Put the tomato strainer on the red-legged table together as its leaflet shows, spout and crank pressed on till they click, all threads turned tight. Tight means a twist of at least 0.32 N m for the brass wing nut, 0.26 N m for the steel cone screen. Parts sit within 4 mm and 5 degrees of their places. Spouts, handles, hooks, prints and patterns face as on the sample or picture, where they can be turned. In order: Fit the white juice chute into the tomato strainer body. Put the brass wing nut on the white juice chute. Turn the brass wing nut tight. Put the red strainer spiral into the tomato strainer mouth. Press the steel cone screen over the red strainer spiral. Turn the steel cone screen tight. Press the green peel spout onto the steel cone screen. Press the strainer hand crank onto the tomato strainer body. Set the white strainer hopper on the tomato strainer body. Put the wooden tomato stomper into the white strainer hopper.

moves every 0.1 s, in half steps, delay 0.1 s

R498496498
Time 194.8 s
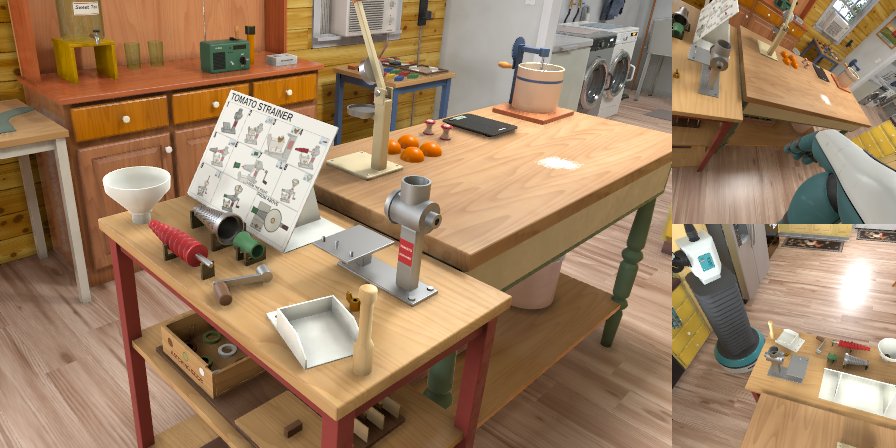C526 R632560413500600500487500599096t515488623i521606624m504606625r487607622l472604602e652484314

hold
Ri501500500r500489501l500498501
Ri502500500m501500500r500458494l502476507
R496498500i502500500m502500500r502437467l506446496
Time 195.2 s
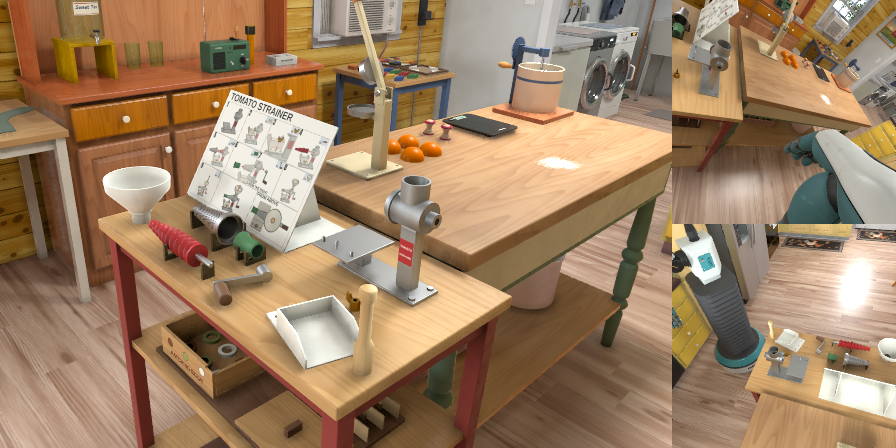C526 R632560413500600500487500599096t515488623i522605624m504606625r487599622l472602603e652484314

Rm502500500r503450448l507439468
Rl505462455
Rl501489465
Rl500500486
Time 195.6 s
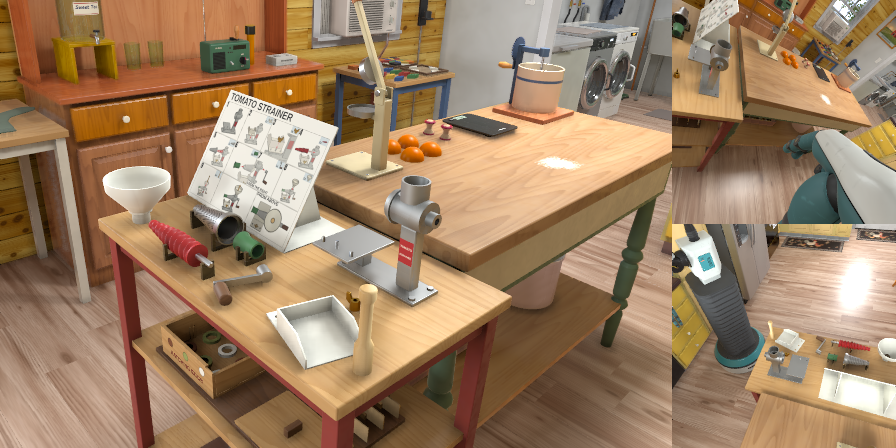C526 R631560413500600500487500599096t515488623i523606624m506606625r490540572l479537570e652484314

Rr500500495l501500495
Rl501501496 B500501500
Rr500501497l500501497 B502503499
B504507499
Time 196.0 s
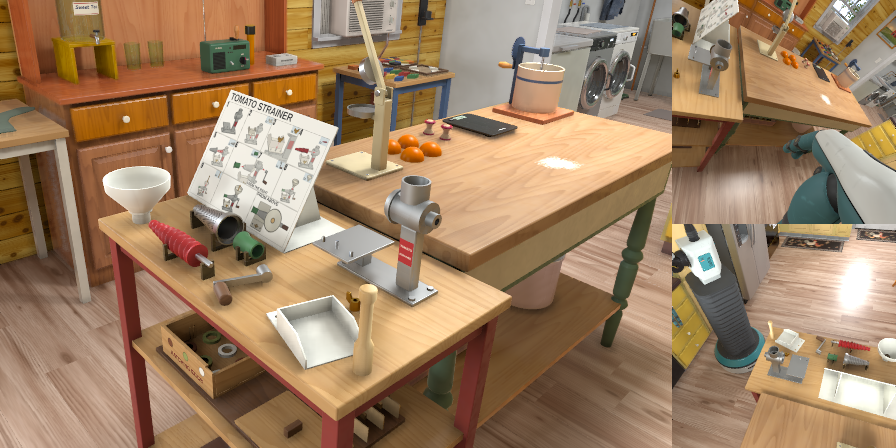C526 R631560413500600500487500599096t515488623i523606624m506606625r490540567l479539560e652484314

B506511498
B507515497
B509518496
B511522496
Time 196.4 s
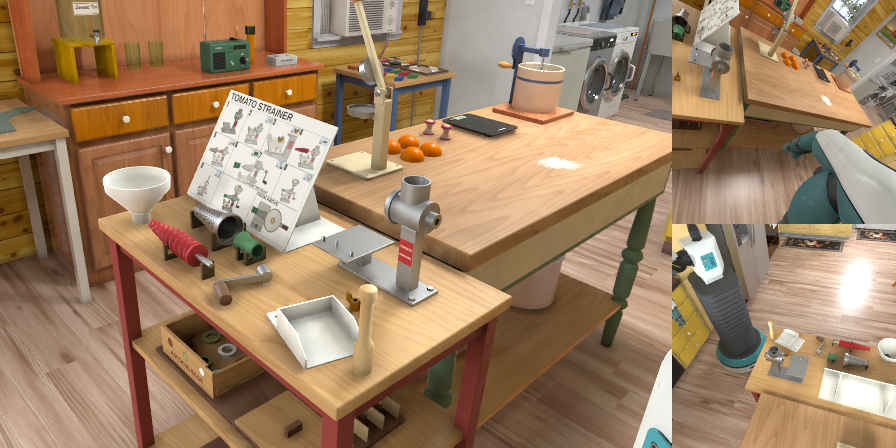C526 R627560415500600500488500599096t515488623i523606624m506606625r490540566l479539560e647484316

B513525495
B515528495
B516531494
B517534493
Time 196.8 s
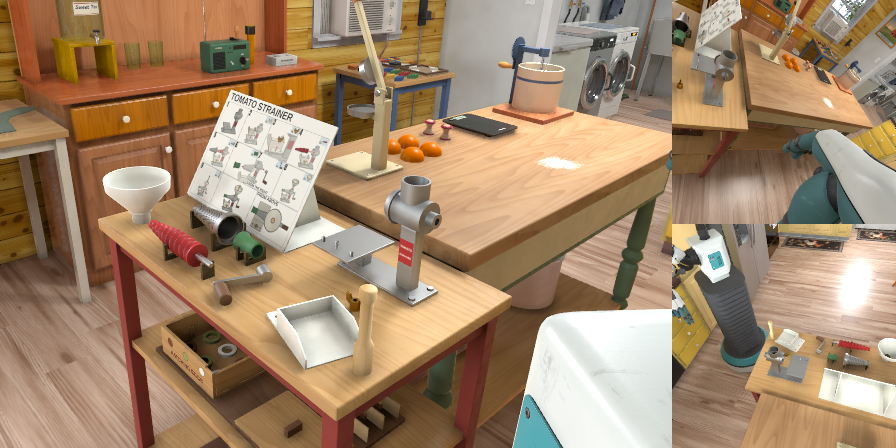C526 R617560418500600500489500599096t515488623i523606624m506606625r490540566l479539560e636484319

B519537493
B521540492
B523543491
B524545491
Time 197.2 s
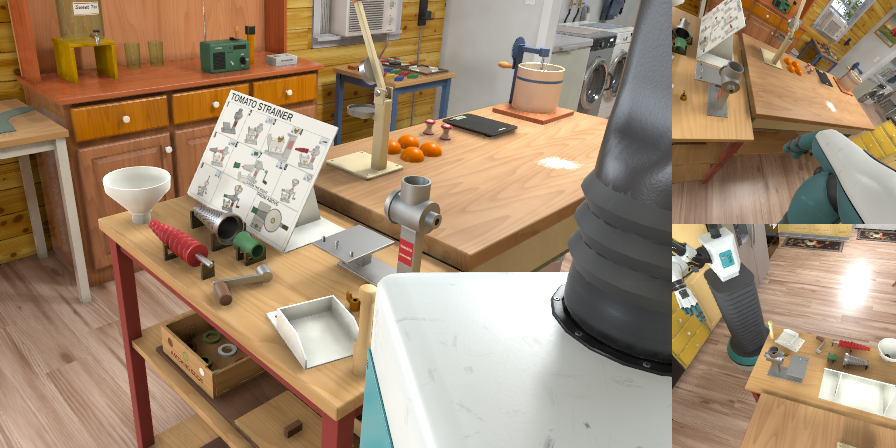C526 R602560423500600500492500600096t515488623i523606624m506606625r490540566l479539560e620484323

B525549491
B526551490
B528553490
B529555489
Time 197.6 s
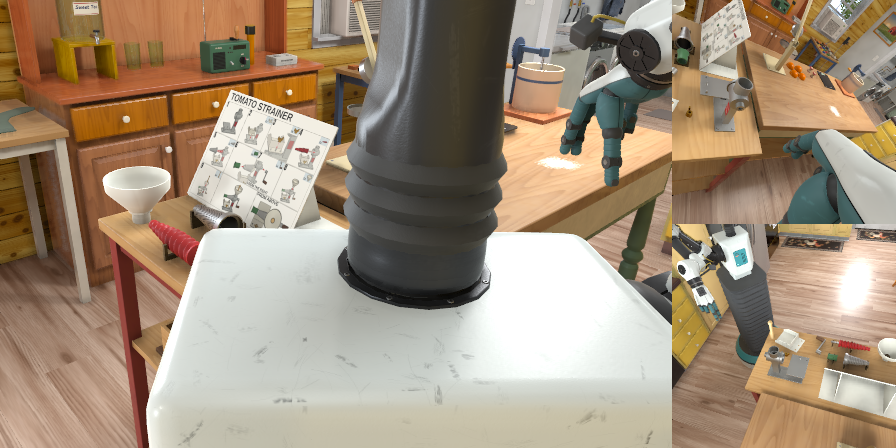C526 R583560430500600500495500600096t515488623i523606624m506606625r490540566l479539560e599484330

B530557489
B531558489
B532560488
B532562488
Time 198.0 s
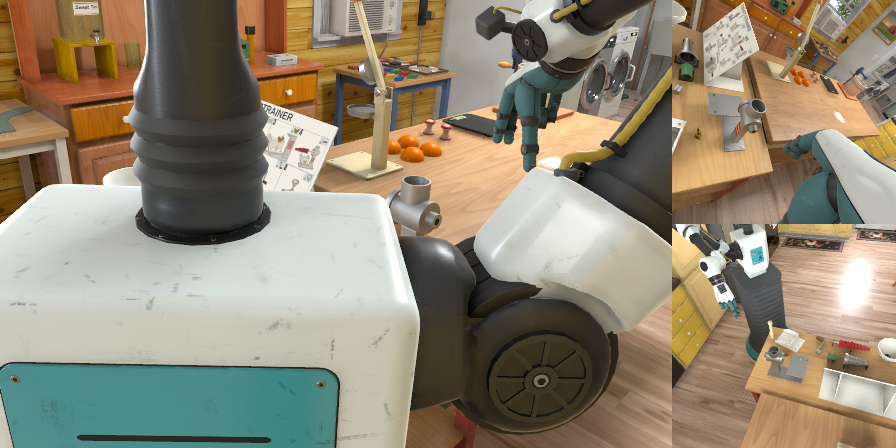C526 R562560440500600500498500600096t515488623i523606624m506606625r490540566l479539560e574484339

B533564487
B534565487
B534565487
B534565488
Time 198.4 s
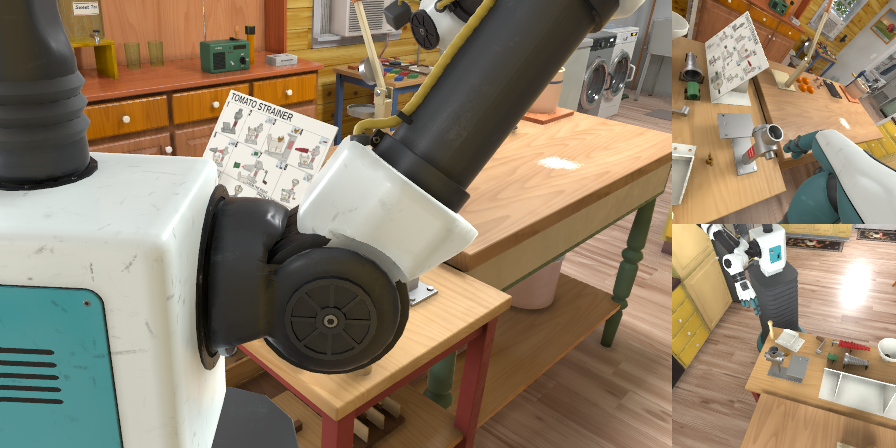C526 R538560451500600500502500600096t515488623i523606624m506606625r490540566l479539560e547484349

B535566487
B535567487
B536568487
B536567487
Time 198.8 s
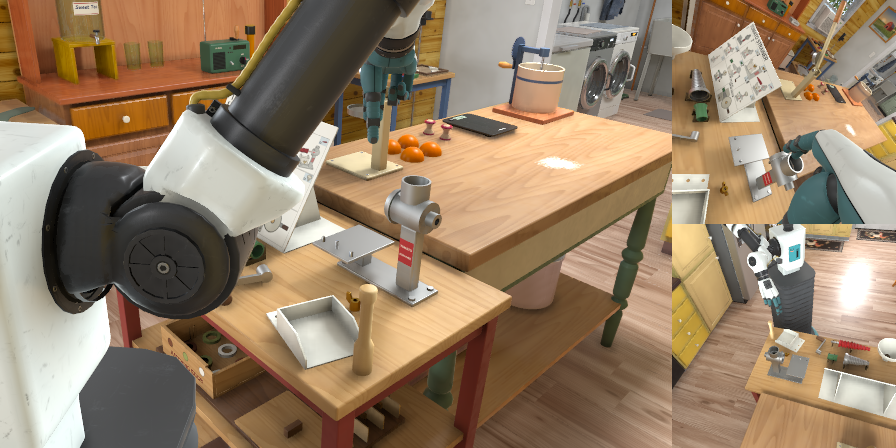C526 R514560464500600500506500600096t515488623i523606624m506606625r490540566l479539560e519484361

B535567486
B535567487
B534565487
B534565487
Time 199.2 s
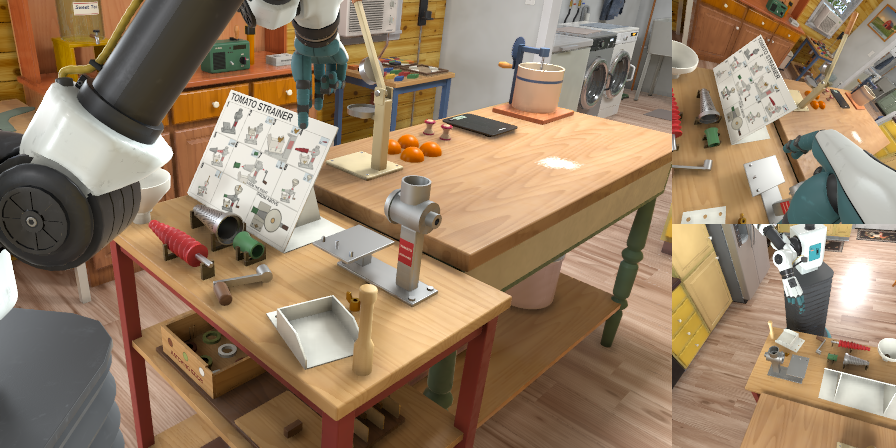C526 R490560477500600500510500600096t515488623i523606624m506606625r490540566l479539560e492484375

B534564487
R496496500 B533563488
B533562488
B531560488
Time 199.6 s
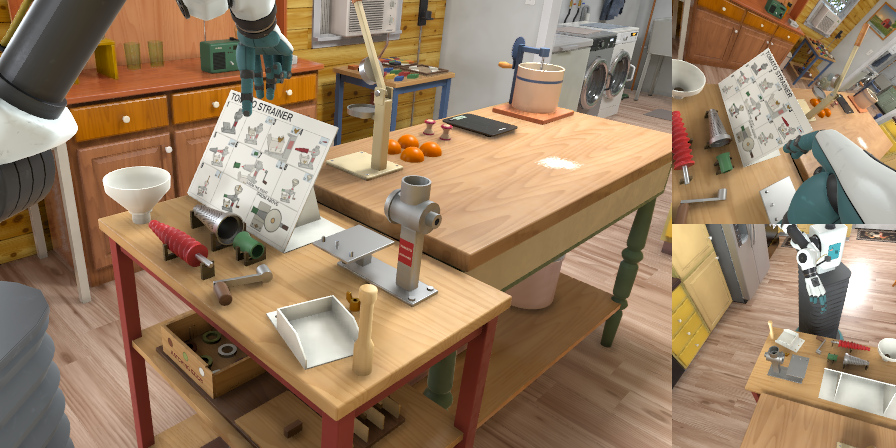C526 R468560491500600500514500599096t515488623i523606624m506606625r490540566l479539560e465484389

B530558488
B529556489
B529555490
B528554490
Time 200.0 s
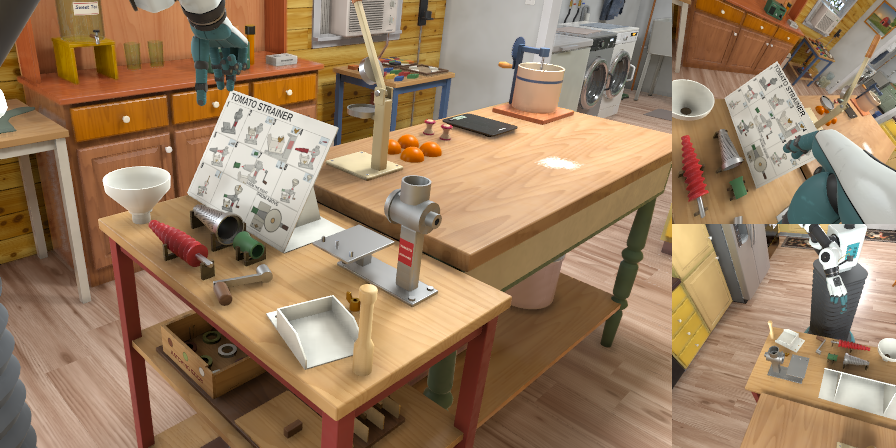C526 R449560504500600500517500599096t515488623i523606624m506606625r490540566l479539560e442485402

B527551490
B525548490
B524545491
B522543492
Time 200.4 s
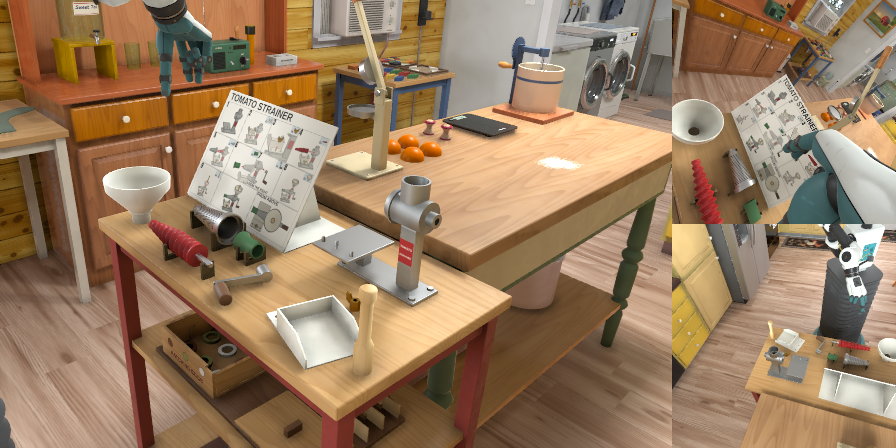C526 R432560517500600500520500598096t515488623i523606624m506606625r490540566l479539560e422485415

B520539492
R498496498 B519537493
B518533494
B516531494
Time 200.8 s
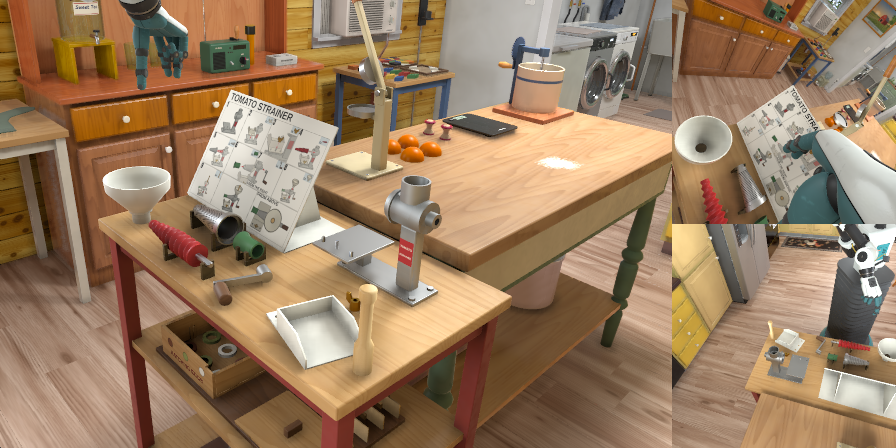C526 R420560526500600500522500597096t515488623i523606624m506606625r490540566l479539560e407485425

B514527494
B512524495
B511521496
B509517497
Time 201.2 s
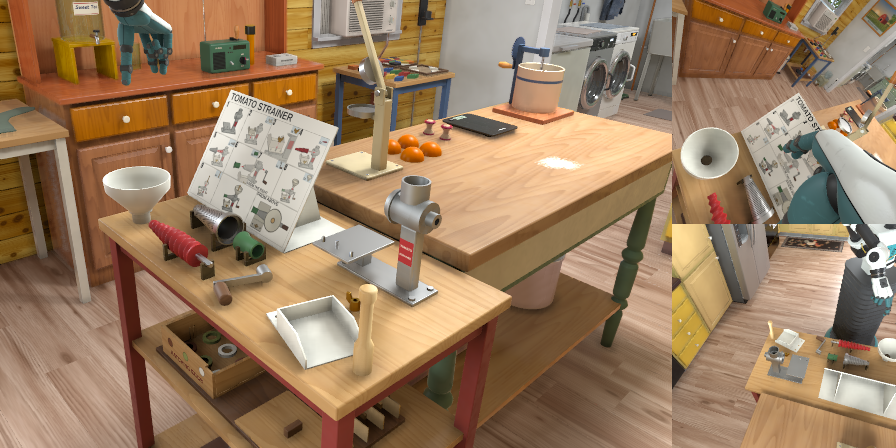C526 R412560533500600500524500597096t515488623i523606624m506606625r490540566l479539560e396485432

B507513497
B505510498
B503507499
hold
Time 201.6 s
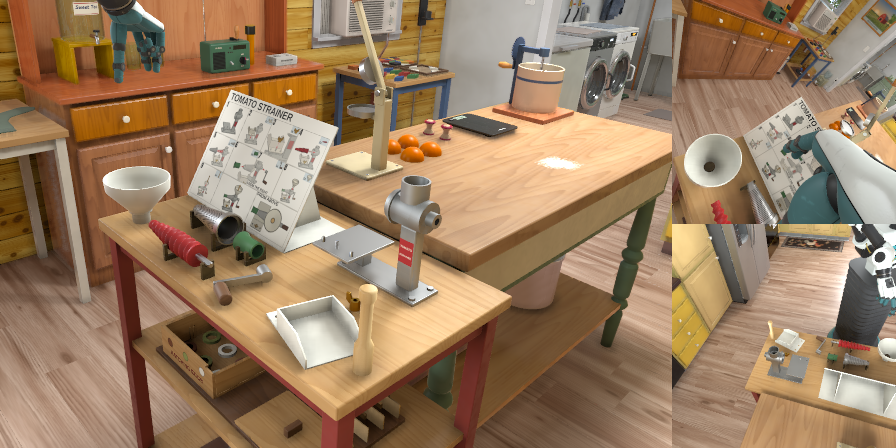C526 R408560536500600500525500597096t515488623i523606624m506606625r490540566l479539560e391485436

hold
hold
hold
hold
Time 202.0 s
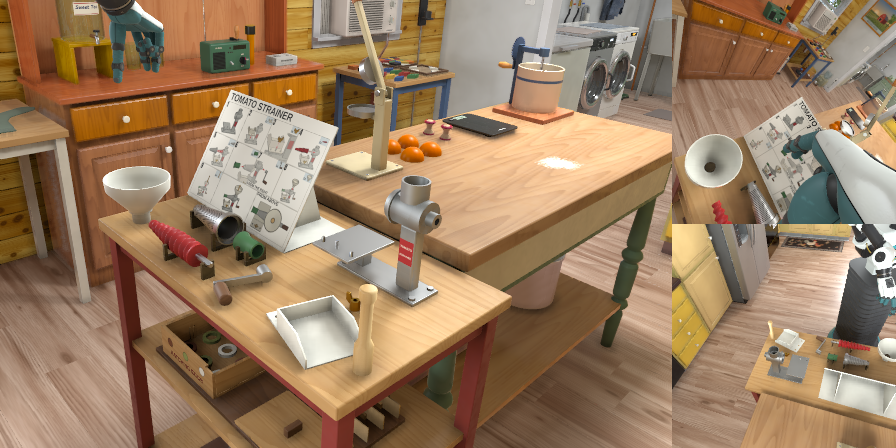C526 R408560536500600500525500597096t515488623i523606624m506606625r490540566l479539560e390485437

hold
hold
R500496500
R506496498500502500500
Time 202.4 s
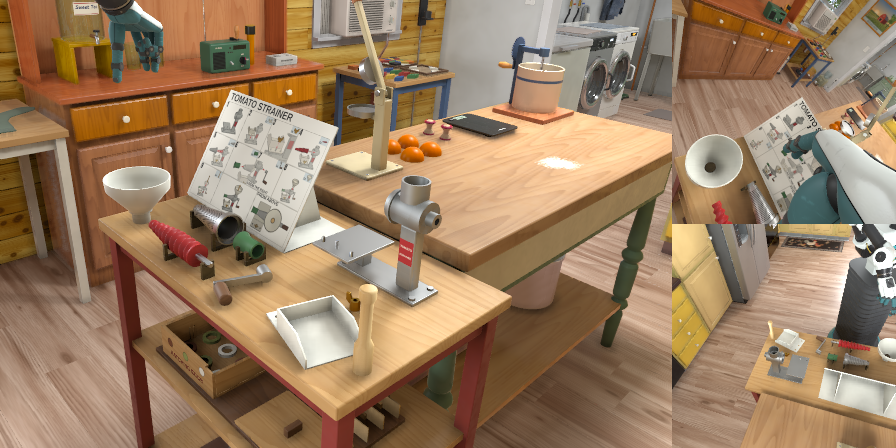C526 R407560536500600500525500597096t515488623i523606624m506606625r490540566l479539560e390484437

R512496496500504500500
R518496495500506498500
R526496493500506498500
R532498491500508498500
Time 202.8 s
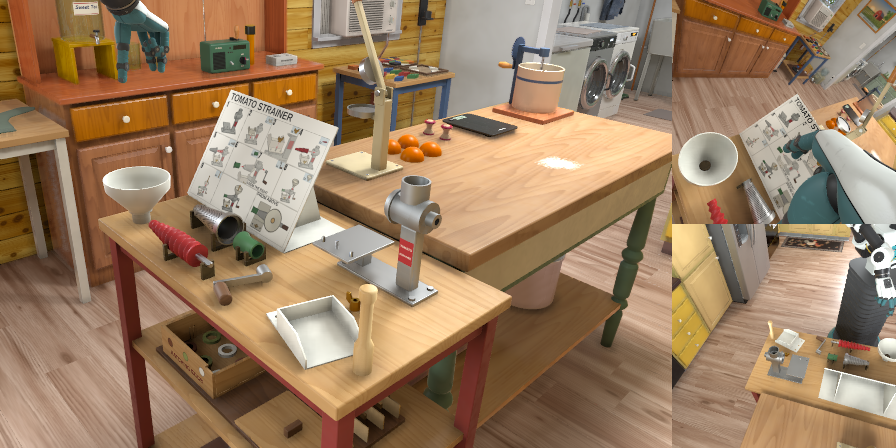C526 R411560535500600500528500596096t515488623i523606624m506606625r490540566l479539560e393486435

R540498490500512496500
R546498488502514494500
R552498488502516494500
R559502486504520494500
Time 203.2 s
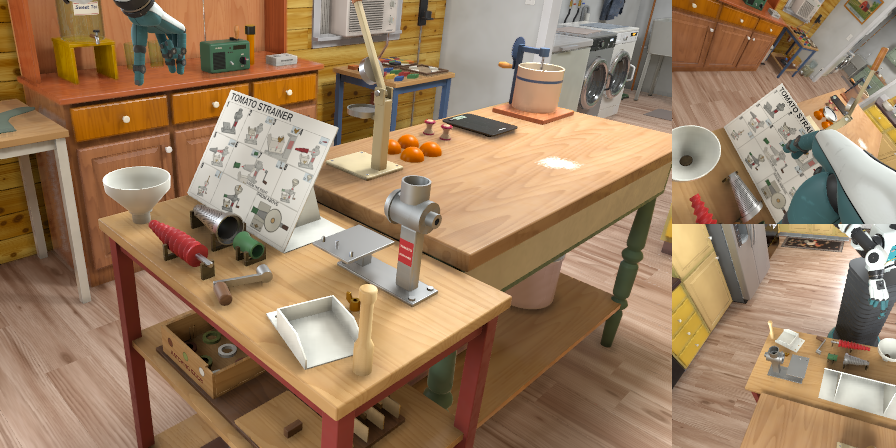C526 R421560533503600501536498593096t515488623i523606624m506606625r490540566l479539560e401494431

R563504484504522494500
R569504483506526492500
R573506483508530492500
R573510481510532492500
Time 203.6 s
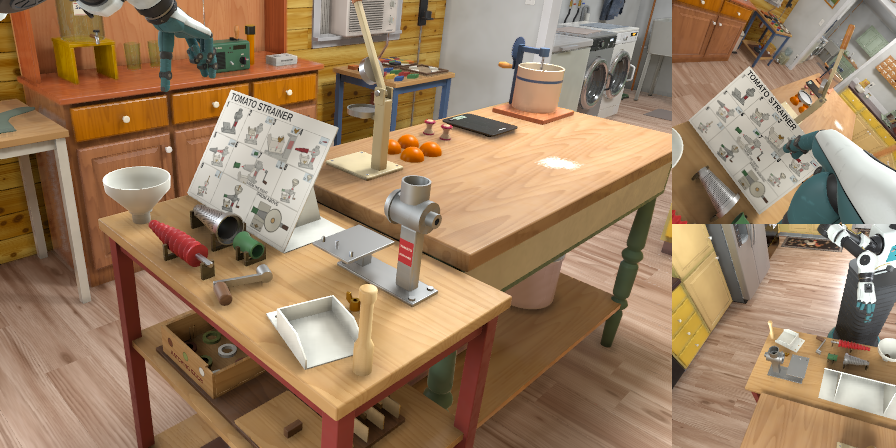C526 R436561530508600504552493585096t515488623i523606624m506606625r490540566l479539560e411506426

R575512479510536492500
R577514475512538490500
R575518473514540491500
R571522471516544493500
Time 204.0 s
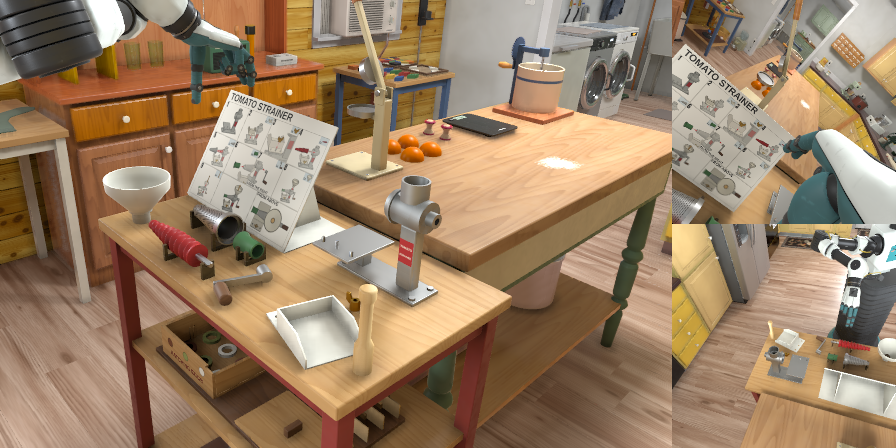C526 R453565525515598510572482567096t515488623i523606624m506606625r490540566l479539560e419524422

R567524469518546493500
R559528468518546493500
R551530466518548493500
R545532464518548493500
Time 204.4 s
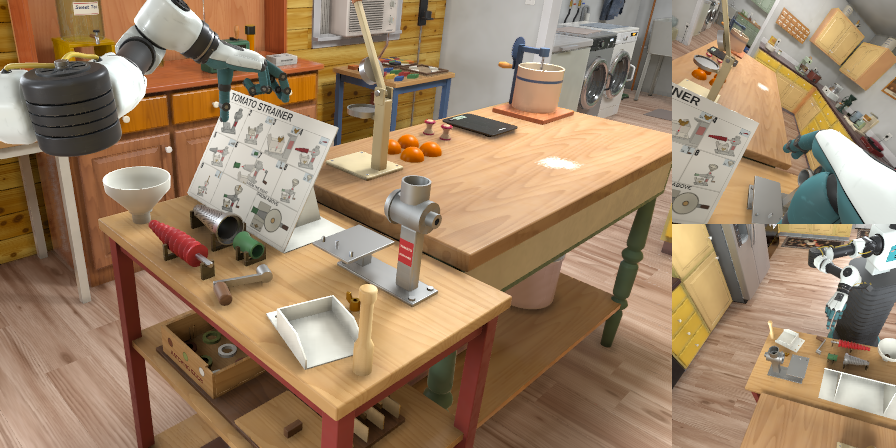C526 R468571518524596517589472536096t515488623i523606624m506606625r490541566l479539560e424547421

R535532463518546493500
R527534463518546495500e491588518
R519534465518544495500e487580516
R513534466516542495500e483576517
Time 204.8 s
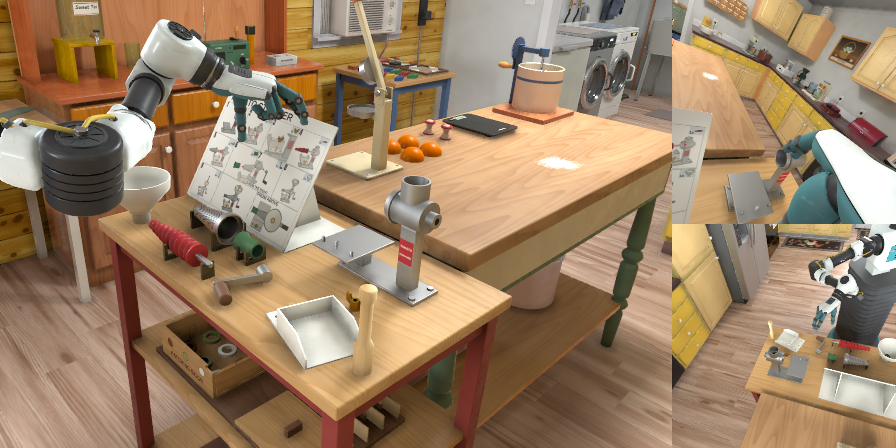C526 R476578511534592520594466500096t515488623i523606624m506606625r490541566l479539560e423567424

R505532468514538495500
R499530470514536495500
R495528474512534494500
R493524478510530496500
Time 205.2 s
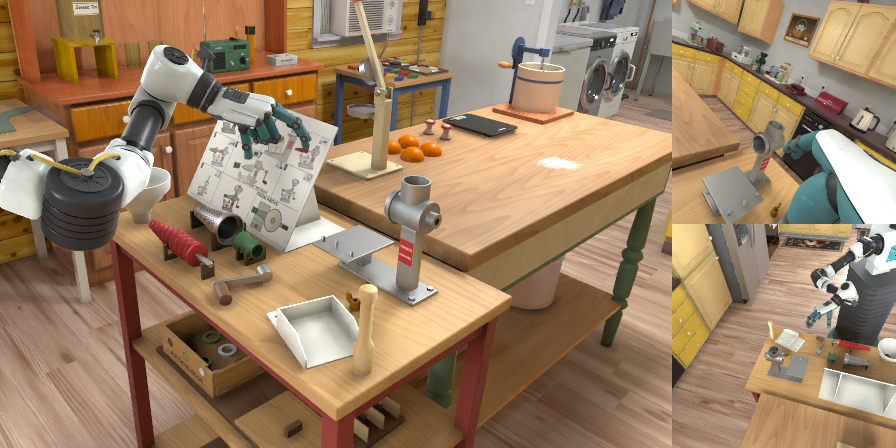C526 R478585504543588520588464470096t515488623i523606624m506606625r490541566l479539560e419581427

R491520482510526496500
R491516486508520496500
R490512488506516498500
R492508492504512498500
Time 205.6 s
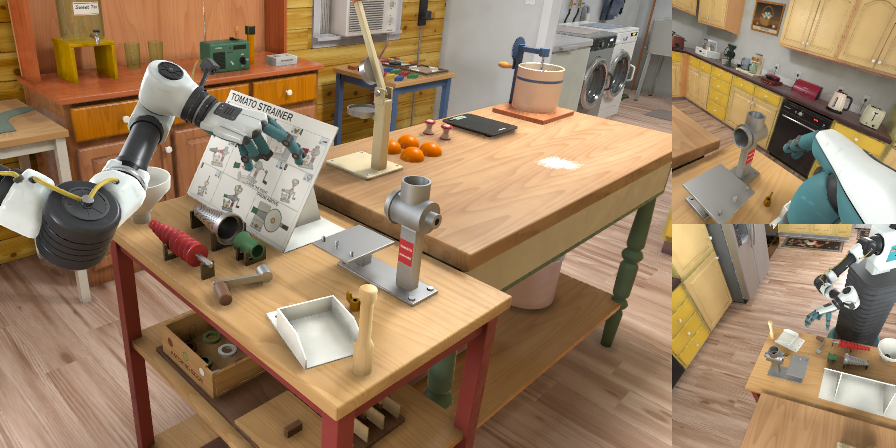C526 R476590500548586518581465452096t515488623i523606624m506606625r490541566l479539560e415591432

R494502496
hold
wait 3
R496496500
R494494502
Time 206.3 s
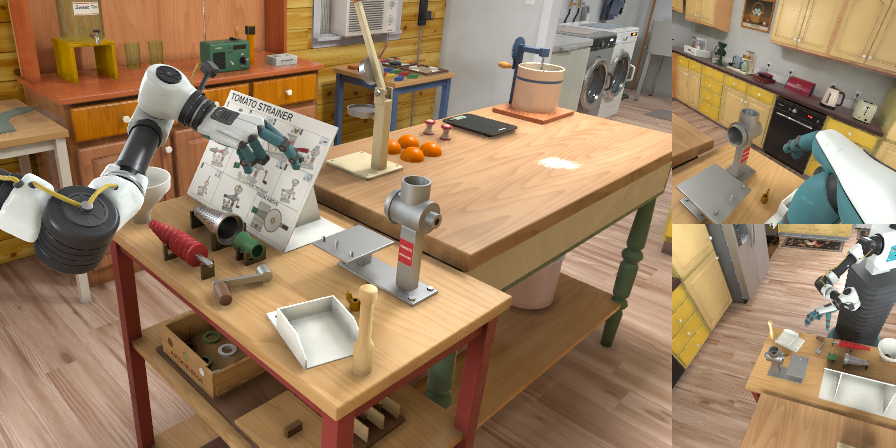C526 R476591499549585517578465449096t515488623i523606624m506606625r490541566l479539560e414593433

R496492502
hold
R498496500
hold
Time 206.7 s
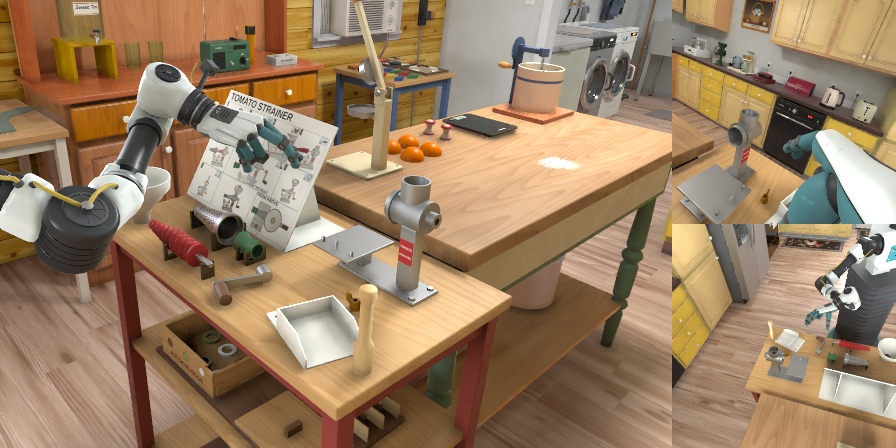C526 R476591499549585517578465449096t515488623i523606624m506606625r490541566l479539560e414593433

R498498500500502500500t500508501i500489501m500492500
R500504496500504502500t500512501i500485501m500488500
R504512488500506506500t500513501i501487500m500488500
R511524478502510510500t500512500i501489500m500488500
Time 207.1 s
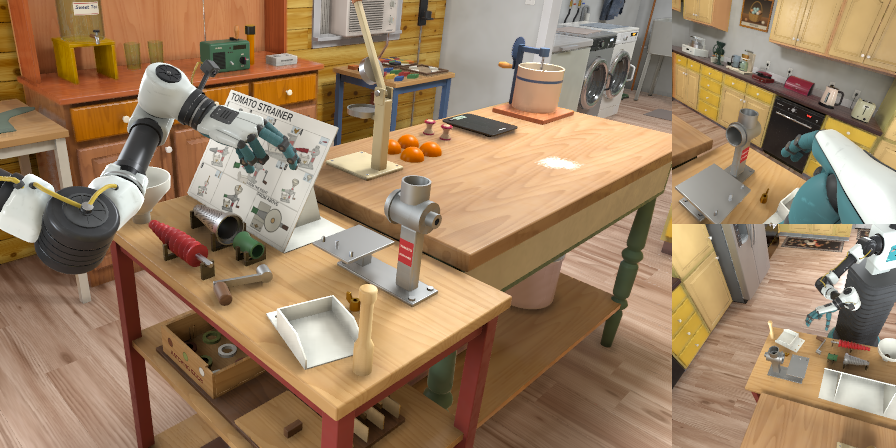C526 R476591499549586517578465448087t515495624i523595626m506599625r490541566l479539560e414594433

R515534471502516512500t500513500i500488500m500488500
R517540467501518514500t500512500i500488500m500488500
R517540467501518516500t500512500i500488500m500488500
R519542467499518516500t500511500i500488500m500488500
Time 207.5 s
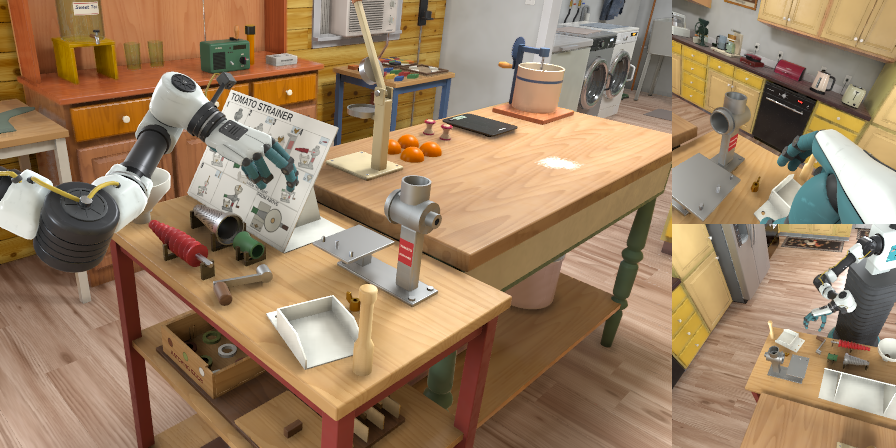C526 R479599493543589513575473440056t515511624i524580625m506584625r490541566l479539560e415590429

R519542467499518516500t500510500i500490500m500488500
R517542467501518516500t500509500i500495500m500493500
R519540465501518516500t500503500i500497500m500495500
R519542463499518516500t500503500m500497500
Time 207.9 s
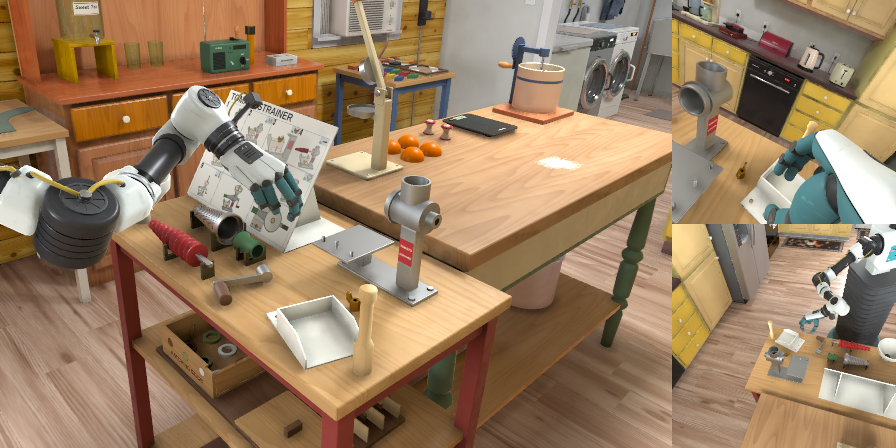C526 R483609486533594508569482430031t515523624i524568625m506570625r490541566l479539560e416588428

R519542465499518516500t500503499i500497499m500497499r500500499
R519542465501518516500t500501500i500499500m500499500
R519542465501518516500t500505499i500498499m500497499
R517542465501518516500t501512497i499495499m500494498r500500497l500501498
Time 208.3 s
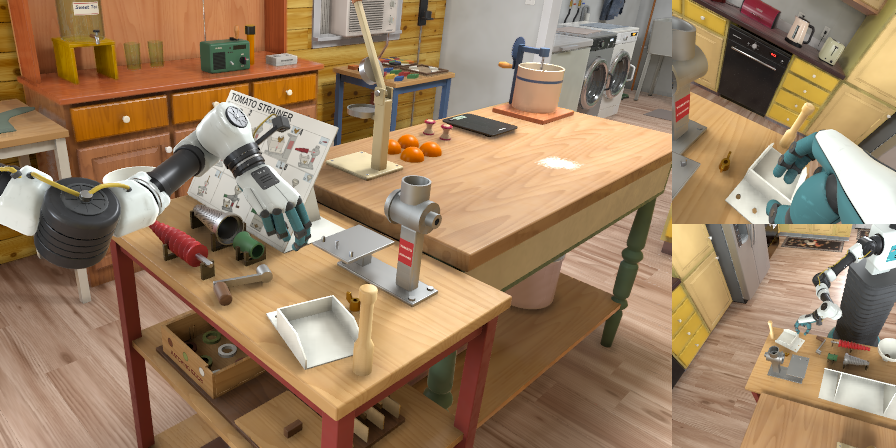C526 R488619478522597505561490421024t515527624i524565625m506567625r490540566l479539559e416588429

R517542467499518516500t500501500i500501500m501500500r500500501l501500500
R519538467499518514500m500502501r500500501
R515534471500516512500t499494502l500500501
R509524476500512508500t500497501
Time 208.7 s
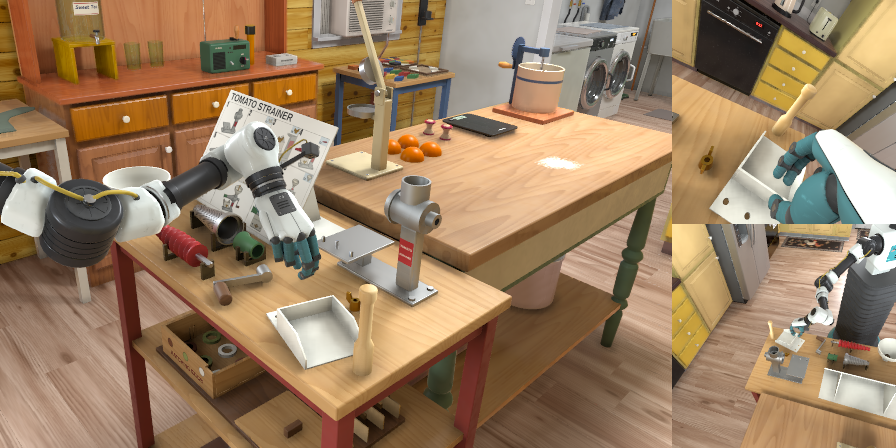C526 R492629471511599503550497414019t515530624i524565625m506565625r490540566l479539559e415591435

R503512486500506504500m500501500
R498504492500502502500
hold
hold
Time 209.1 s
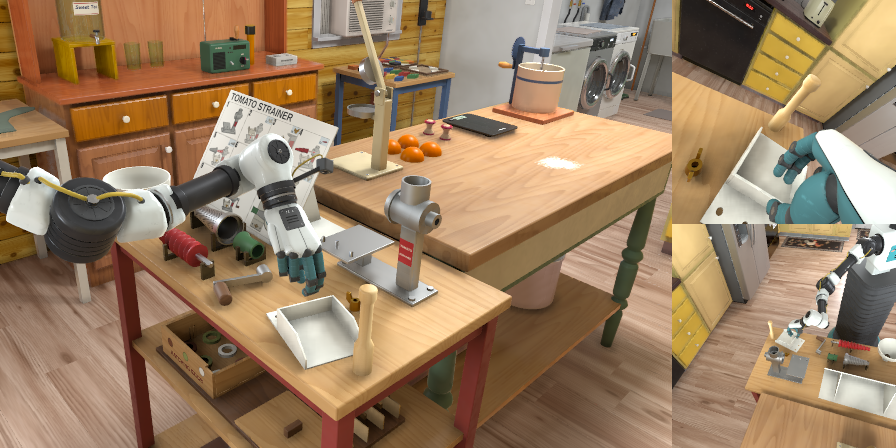C526 R494633467506600503545500411024t515527625i524566625m506566625r490540566l478539559e414592438

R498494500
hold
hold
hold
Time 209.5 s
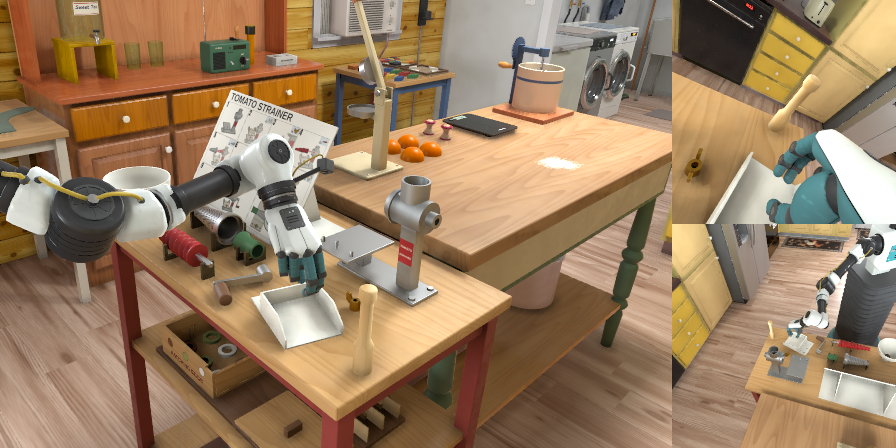C526 R494633467506600503545500411024t515527625i524566625m506567625r490540566l478539559e414592438

R494496502
R479496523
R464496547500500498500
R456496558
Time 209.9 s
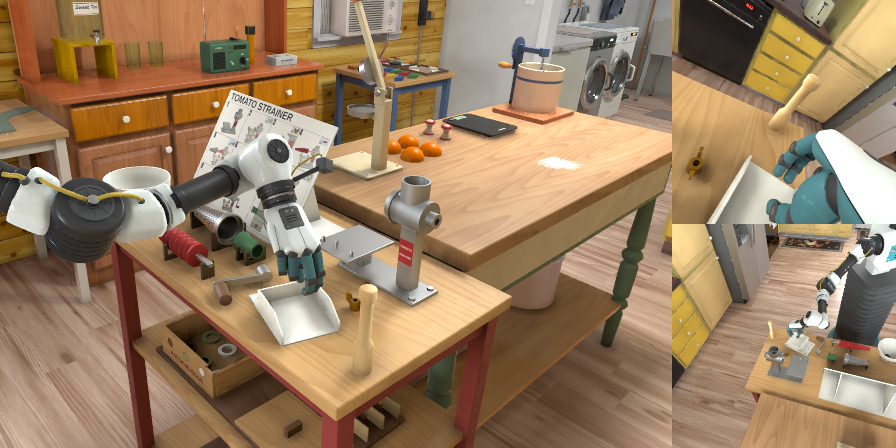C526 R493633469506600503545500411024t515527625i524566625m506567625r490540566l478539559e414593440

R460496555500504500500
R473496535
hold
hold
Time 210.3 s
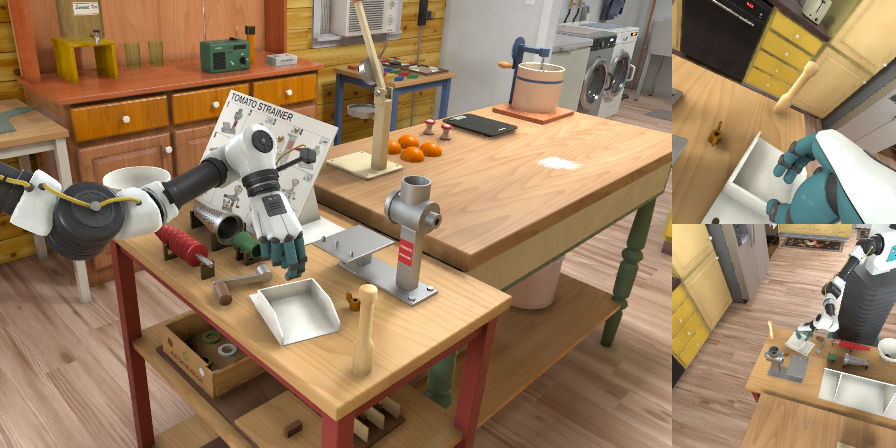C526 R485633480507600503544499410024t515527625i524566625m506567625r490540566l478539559e410597448

hold
hold
hold
hold
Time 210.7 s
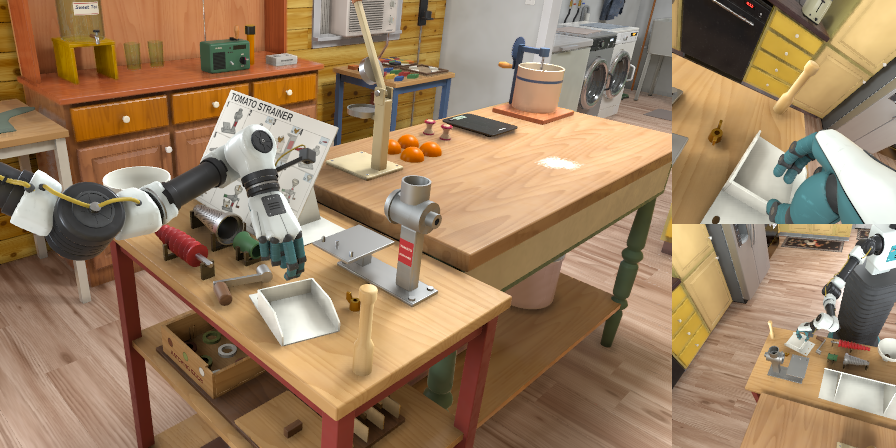C526 R485633480507600503544499410024t515527625i524566625m506567625r490540566l478539559e410597448

R496496498
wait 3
R496502500
R494510504502500500500
R492522506
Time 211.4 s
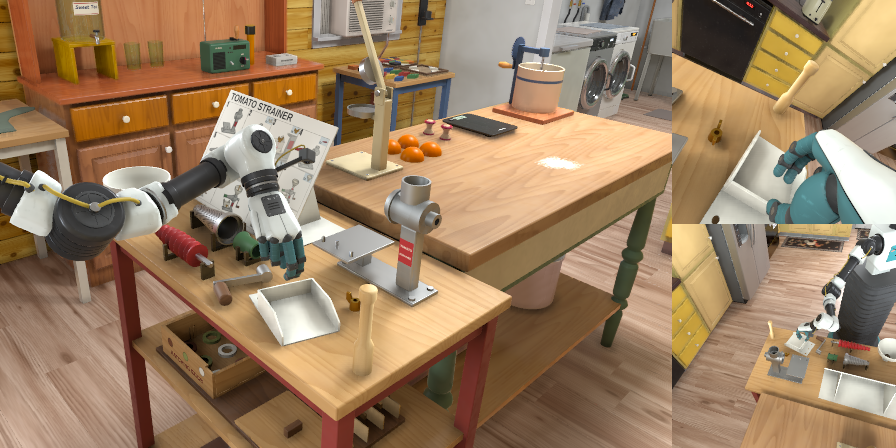C526 R485633480507600503544499410024t515527625i524566625m506567625r490540566l478539559e410598448

R494528508
R494532506500498502500
R496528502
R496526498
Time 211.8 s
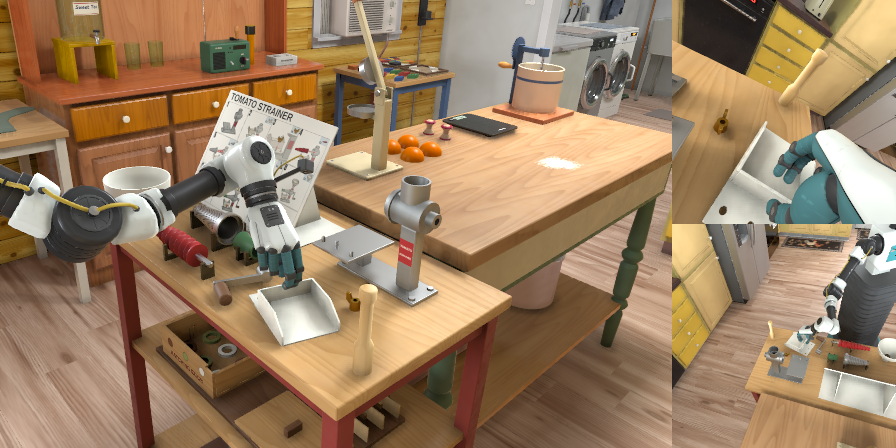C526 R484640481506600503544501410024t515527625i524566625m506567625r490540566l478539559e408600450

R496524498t500506500i500496500m500495500
R496516498
R498508500i500496500m500495500
Rt500505500i500496500m500495500
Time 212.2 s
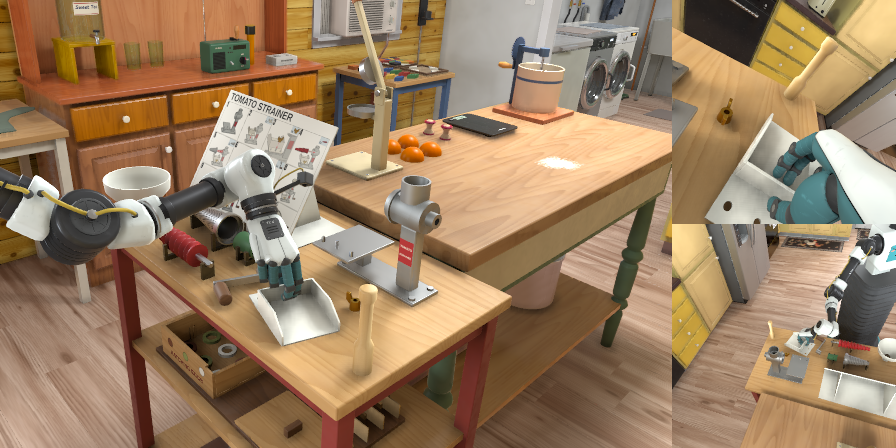C526 R484645481505600503545501411017t515531625i524563625m506563625r490540566l478539559e407601451

Rt500505500i500496500m500495500
Rt500505500i500496500m500495500
Rt500505500i500496500m500495500
Rt500505500i500496500m500495500
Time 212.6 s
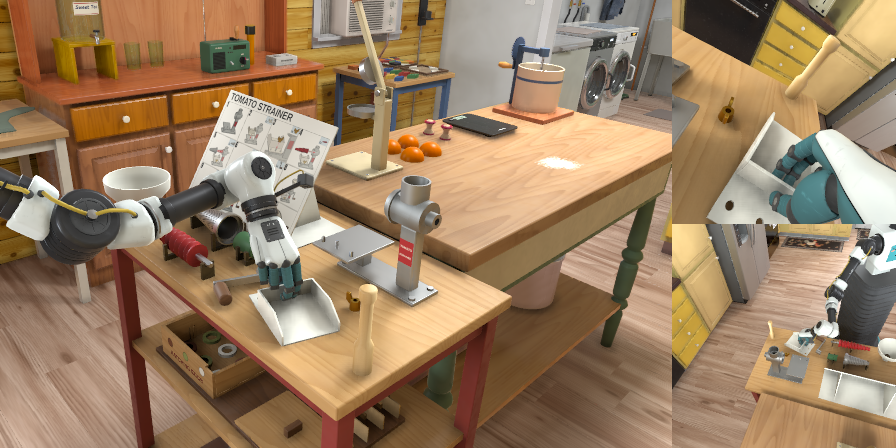C526 R484646482505600503545501411006t515537625i524559625m506557625r490540566l478539559e406601451

R496496498t500505500i500496500m500499500
Rt500500499i500495500
Rt500506498i499498499m500497498
Rt501515494i498495497m499492496r500500498l501500498
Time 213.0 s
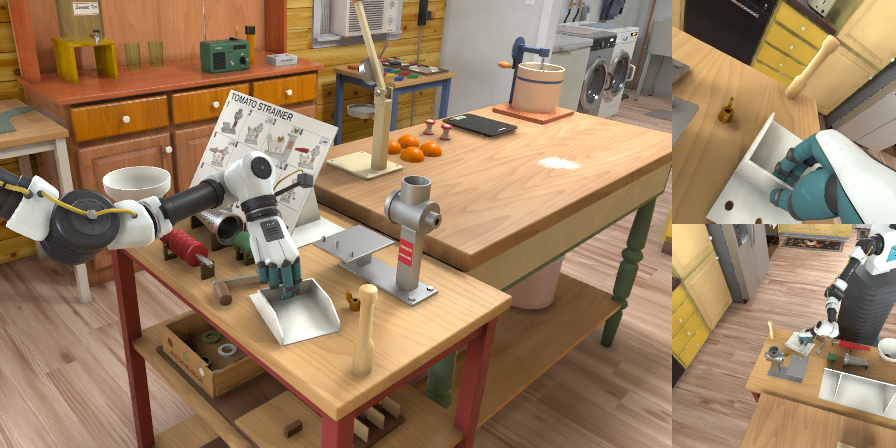C526 R484646481506600503545501411001t515539625i524555626m506556626r490540566l478539559e407601451

R498496498t502525490i498492496m499489495r500500497
R498490498t503526489i498490496m499488494l501500497
R496480498r500500497
R496468500i497489495m499487493r500500497l500500498
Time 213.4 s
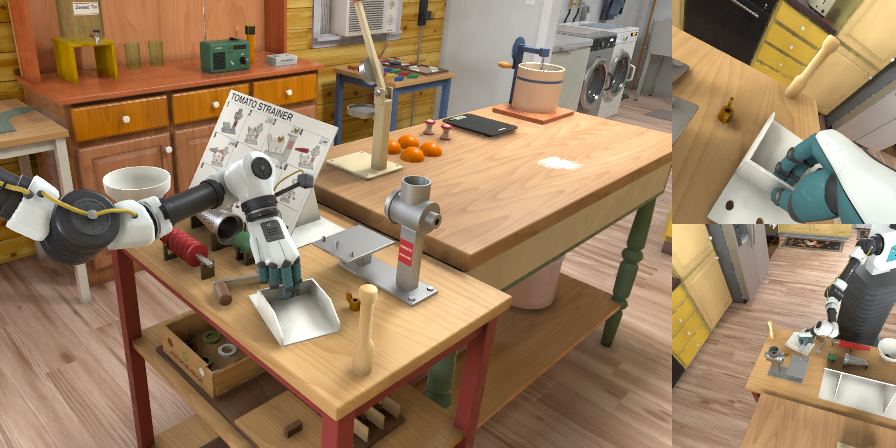C526 R484646481505600503545501411000t515541624i524555625m506555625r490540563l479539557e407601451

R498456498l500500498
R498450498r500500497l500500498
R496452498
R496462500t503523490i498487495m502487494r500501497l500501498
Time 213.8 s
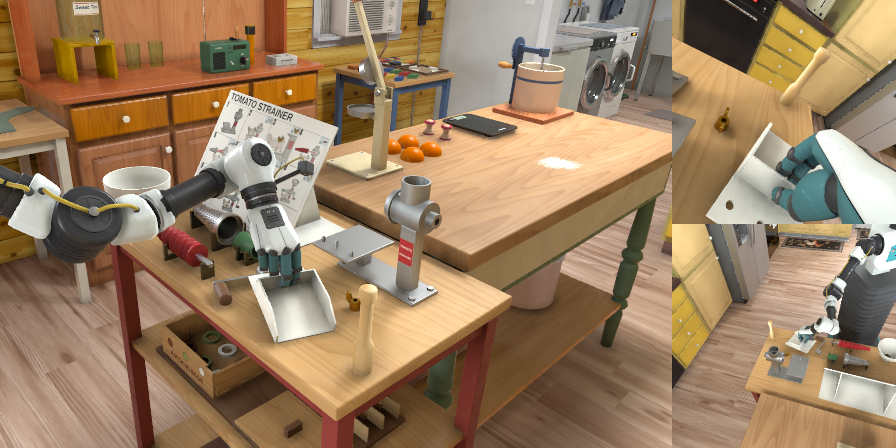C526 R484638481506600503545501411000t515542624i523556625m504554625r491540560l479540555e408599449

R498474498
R498486498
Rr499501498l500501498
hold
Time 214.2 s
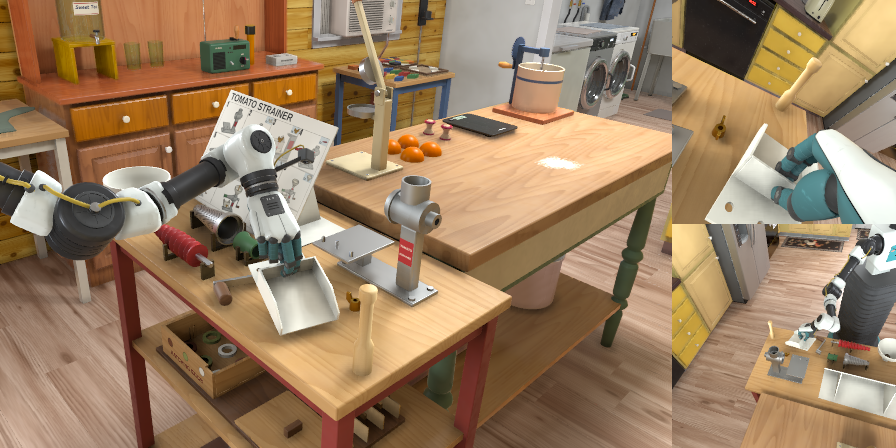C526 R484633481505600504545501411000t516542624i524556625m508555626r491541558l479540553e410598449

hold
R494492504498496496500
R492486510498490494500
R489478520496480492500
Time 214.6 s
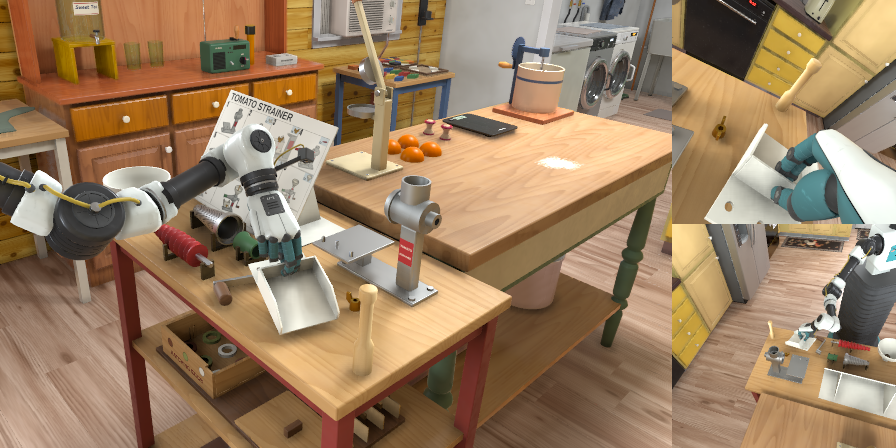C526 R484633482506600503546500411000t516542624i524556625m508555626r490542556l478541551e410598449

R489472526494472490500
R485470531492466488500
R481468533493464486500m497486492r500501500
R477466533493464486500
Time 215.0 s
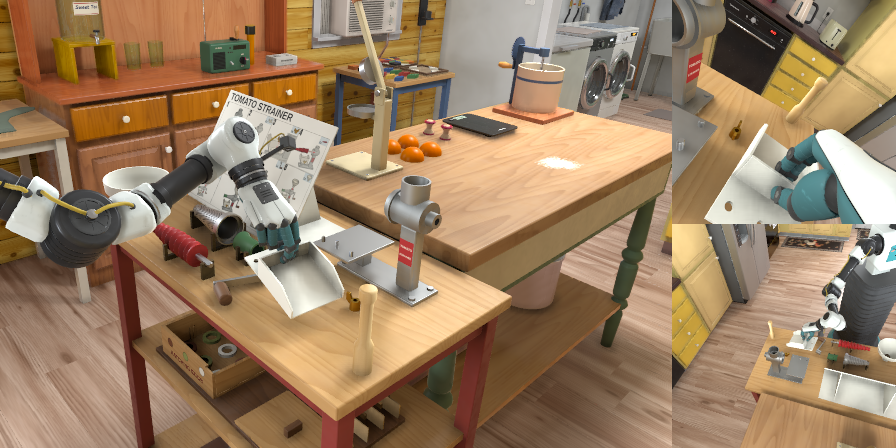C526 R482629487513599501561493421000t516542624i524556625m508555626r490542556l478541551e408600446

R473464531493466486500
R471464531493466486500
R467464531493466486500
R463464531493466486500
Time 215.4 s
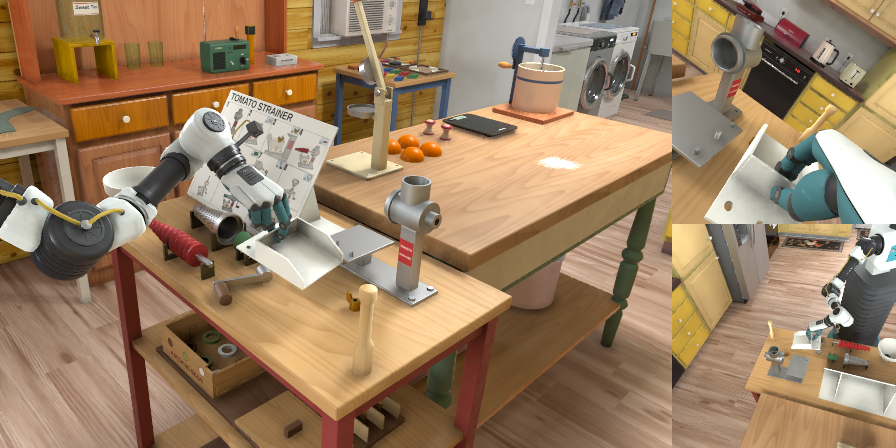C526 R478622494523597500578482440000t516542624i524556625m509555626r490542556l478541551e406604443

R461464529493466486500
R459464524491468486500
R459464520493470486500
R467472517494476490500
